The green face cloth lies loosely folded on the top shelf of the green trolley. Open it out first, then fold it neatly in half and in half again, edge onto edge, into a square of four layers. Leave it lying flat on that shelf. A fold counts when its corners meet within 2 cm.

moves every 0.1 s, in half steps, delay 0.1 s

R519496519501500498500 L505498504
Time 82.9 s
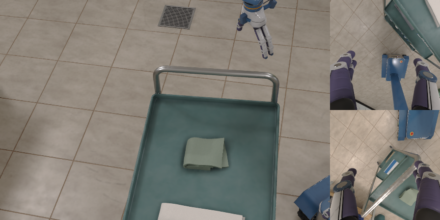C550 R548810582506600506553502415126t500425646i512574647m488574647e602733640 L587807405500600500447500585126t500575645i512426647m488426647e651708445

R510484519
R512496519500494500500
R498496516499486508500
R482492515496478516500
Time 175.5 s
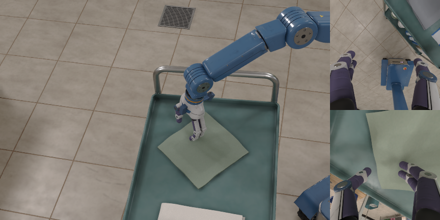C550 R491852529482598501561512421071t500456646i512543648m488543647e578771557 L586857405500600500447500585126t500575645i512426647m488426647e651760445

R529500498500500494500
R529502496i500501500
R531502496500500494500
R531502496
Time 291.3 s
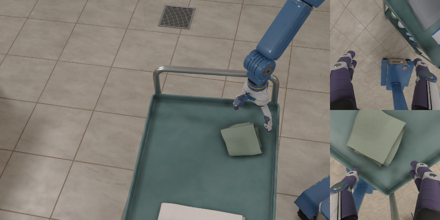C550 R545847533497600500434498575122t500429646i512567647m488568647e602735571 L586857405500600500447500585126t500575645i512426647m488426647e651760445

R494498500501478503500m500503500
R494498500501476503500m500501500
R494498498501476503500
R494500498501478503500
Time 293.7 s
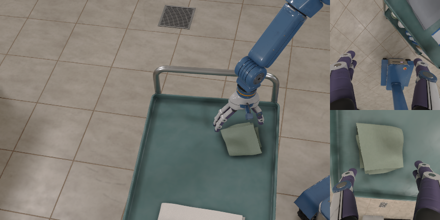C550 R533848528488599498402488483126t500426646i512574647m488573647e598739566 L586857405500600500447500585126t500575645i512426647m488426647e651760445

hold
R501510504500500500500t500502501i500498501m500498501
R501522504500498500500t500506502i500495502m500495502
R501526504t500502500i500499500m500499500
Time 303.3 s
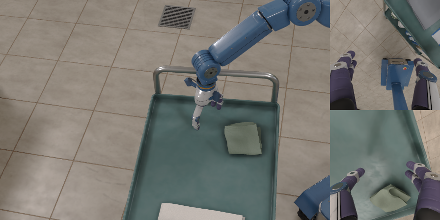C550 R508850539500600500560501580091t500445645i512554646m488553646e582758568 L586857405500600500447500585126t500575645i512426647m488426647e651760445

R532462493500498500500t500504500i500488500m500488500
R522474497500494500500t500507500i500495500m500495500
R512488502500486500500t500509500i500495500m500495500
R511496504500478500500t500509500i500496500
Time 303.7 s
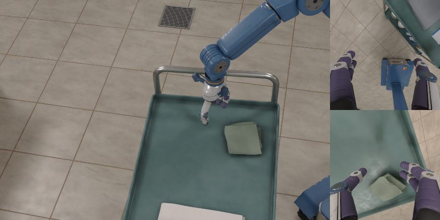C550 R514843537499600500559501581073t500451645i512541647m488541647e587751569 L586857405500600500447500585126t500575645i512426647m488426647e651760445

R511498504500472500500t500498500i500498500m500498500
R513496505502468501500t500503500i500494500m500494500
R515494505502464501500t500502500i500499500m500499500
R515494505500462500500t500508500i500496500m500497500
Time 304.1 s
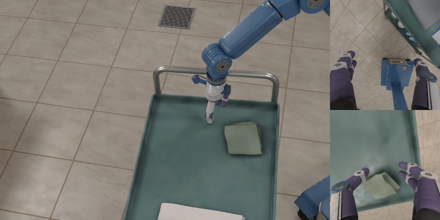C550 R515843537499600500541501591065t500456645i512538647m488537647e588750570 L586857405500600500447500585126t500575645i512426647m488426647e651760445

R513496505500462500500t500501500i500501500m500501500
R513496505500462500500t500502500m500502500
R516496504500462500500i500502500m500502500
R516496504502464501500
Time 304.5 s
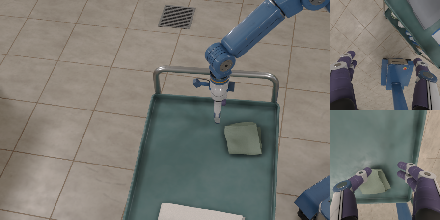C550 R518842537499600499513501599059t500461645i512536647m488536647e589748571 L586857405500600500447500585126t500575645i512426647m488426647e651760445

R515496505502464501500
R513498505500464500500
R513500505500462500500
R513498505500462500500
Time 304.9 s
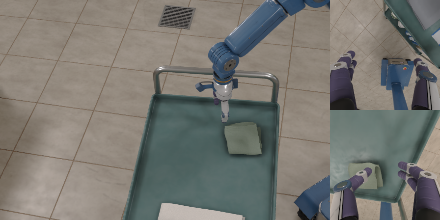C550 R520842537499600500485500599059t500461646i512537647m488537647e590746572 L586857405500600500447500585126t500575645i512426647m488426647e651760445

R515498505502462501500
R515498505502464501500
R513496505500464500500
R513498505500464500500
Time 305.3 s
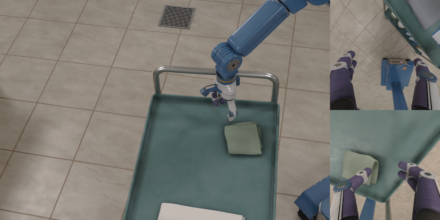C550 R522842538499600500458500591059t500461646i512537647m488537647e591745573 L586857405500600500447500585126t500575645i512426647m488426647e651760445

R513498505500464500500
R516498504500462500500
R516498504500462500500
R513498505502462501500
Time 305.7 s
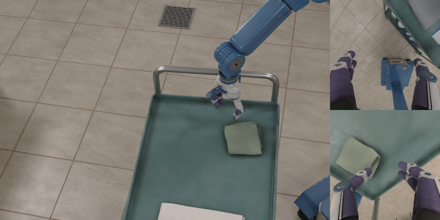C550 R525842538499600499434500575059t500461646i512537647m488537647e592744574 L586857405500600500447500585126t500575645i512426647m488426647e651760445

R513500505502464501500
R513502505500464500500
R513504505500464500500
R515508505500462500500
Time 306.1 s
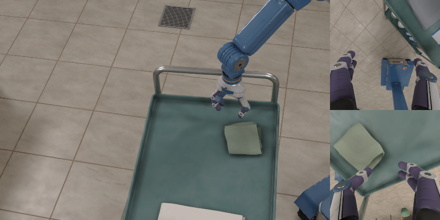C550 R527843538499600500415499553059t500461646i512537647m488537647e593743574 L586857405500600500447500585126t500575645i512426647m488426647e651760445

R515510505502462501500
R513510505502462501500
R513508505500464500500
R513508505500468500500
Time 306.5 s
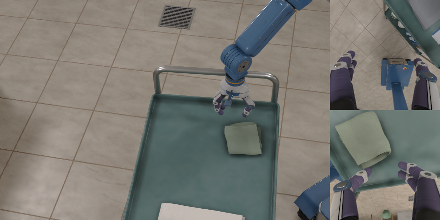C550 R529845538499600500404499527059t500461646i512537647m488537647e594742574 L586857405500600500447500585126t500575645i512426647m488426647e651760445

R511508504500472500500
R509504503500478500500
R507504505500486500500
R504514506501494496500
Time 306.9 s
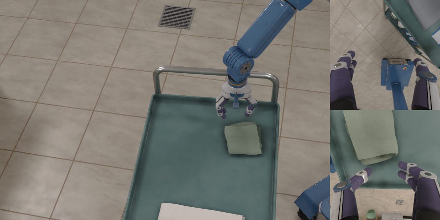C550 R531847538499600499400499506059t500461646i512537647m488537647e594742575 L586857405500600500447500585126t500575645i512426647m488426647e651760445

R502524505500498494500
R503528503501498492500
R504524499499498491500
R510516495501498492500
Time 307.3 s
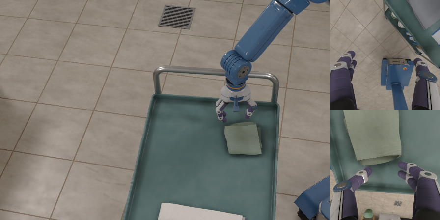C550 R531851538503600500400503502059t500461646i512537647m488537647e591745573 L586857405500600500447500585126t500575645i512426647m488426647e651760445

R513508492500498494500
R516504491501496498500
R513502492500496500500
R510504497
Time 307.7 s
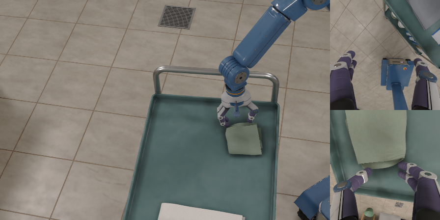C550 R533854536508600500400508499059t500461646i512537647m488537647e590747570 L586857405500600500447500585126t500575645i512426647m488426647e651760445

R506506502
R502508505
R502506505t500498500i500502500m500502500
R505502504499502502500
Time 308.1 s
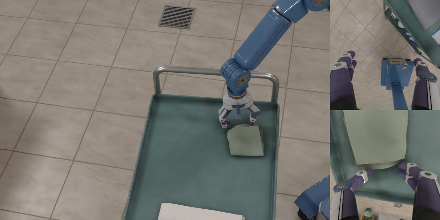C550 R534856535508600500400508498059t500461646i512537647m488537647e590748569 L586857405500600500447500585126t500575645i512426647m488426647e651760445

R509500503t500496500i500504500m500504500
Rt500496500i500503500m500503500
R507498505t500494500i500504500m500504500
R508498503501502503500
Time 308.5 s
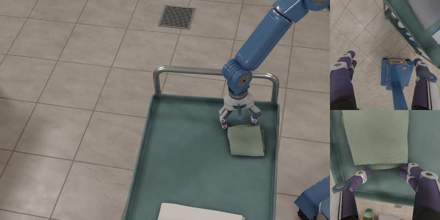C550 R535857535507600499400507499065t500458645i512540647m488540647e590747569 L586857405500600500447500585126t500575645i512426647m488426647e651760445

R508498503t500494500i500504500m500504500
R509498503
Rt500495500i500504500m500504500
R507498505t500496500
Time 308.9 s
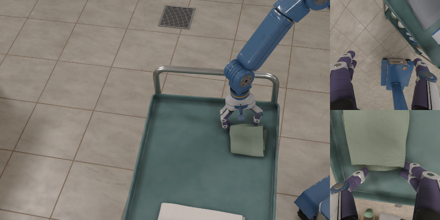C550 R536857534506600500400506500075t500452645i512544647m488544647e591746569 L586857405500600500447500585126t500575645i512426647m488426647e651760445

R507498505500502500500t500496500i500503500m500503500
hold
R505496504501502498500t500497500i500502500m500502500
R505490504499502496500t500498500i500502500m500502500
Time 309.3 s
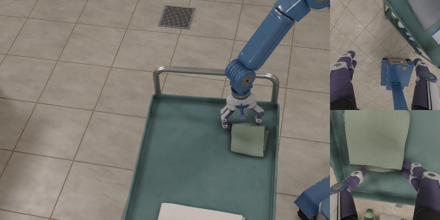C550 R536857535506600500400506500082t500448645i512547647m488547647e591746569 L586857405500600500447500585126t500575645i512426647m488426647e651760445

R502484505499502496500t500497500i500503500m500503500
R497476509500504500500t500501500
R493470514501506504500t500499500i500504500m500504500
R495462515500504511500t500501500i500503500
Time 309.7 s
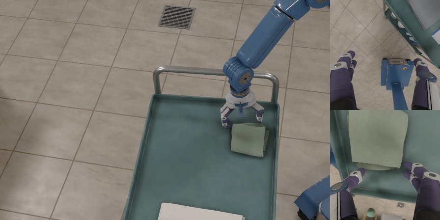C550 R536854535509600499400509502087t500446646i512550647m488550647e591745570 L586857405500600500447500585126t500575645i512426647m488426647e651760445

R500460511502502513500t500499500
R504472508501502509500
hold
hold
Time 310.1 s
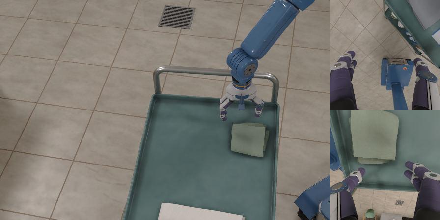C550 R535847537501600499400501504090t500446646i512552647m488553647e595741574 L586857405500600500447500585126t500575645i512426647m488426647e651760445

hold
R503498503
hold
R504498506
